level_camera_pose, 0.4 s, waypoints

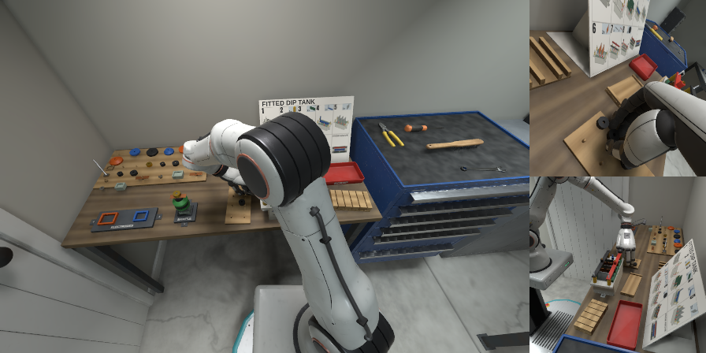R -80 679 524, 0 100 0, 94 0 35, 16, tips 22 48 176, 33 86 178, 9 84 178, -14 57 91, -30 56 82. Base. Camera 710, 0 75 66, 100 0 0
R480670381500600500594500535016t500500500i500500500m500500500r500500500l500500500 B500500500

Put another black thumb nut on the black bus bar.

R480662381500600500594500535000t503525491i498488496m499488495r500501494l501502495
